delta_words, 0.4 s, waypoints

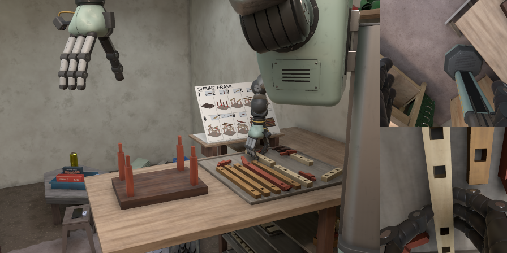R 298 525 1536, -1 100 1, -92 0 -39, 21, tips 0 -20 144, 23 18 146, 0 18 146, -23 18 146. L -200 74 751, 0 100 0, 44 0 90, 126, tips 0 76 145, 23 -74 147, 0 -74 147, -23 -74 147. Base. Camera 559, -1 24 97, 100 3 0

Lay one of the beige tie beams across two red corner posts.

R left 30 up 44 near 18 tipaway 0 close 15t500517493i500489496m500492497r500489496 L right 0 tipaway 0 B500500500
